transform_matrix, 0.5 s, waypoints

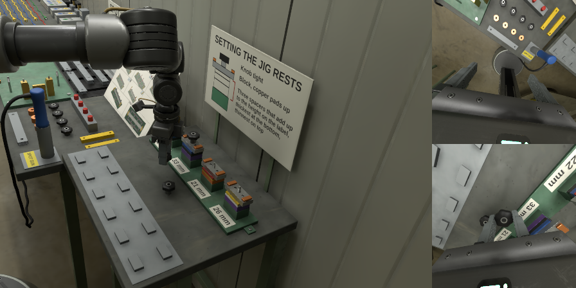R 513 -408 77, 0 0 -100, 88 48 0, 35. L 352 160 350, 0 0 -100, 0 -100 0, 110. Base. Camera -126 -1008 683, 70 48 -53, 61 -79 10
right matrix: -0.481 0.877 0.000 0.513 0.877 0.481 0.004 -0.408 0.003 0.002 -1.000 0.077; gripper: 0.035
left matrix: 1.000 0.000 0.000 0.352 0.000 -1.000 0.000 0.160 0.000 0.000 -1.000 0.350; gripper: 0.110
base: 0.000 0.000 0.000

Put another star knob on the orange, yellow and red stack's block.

right matrix: -0.999 0.032 0.003 0.535 0.032 0.999 0.000 -0.453 -0.003 0.000 -1.000 0.104; gripper: 0.023
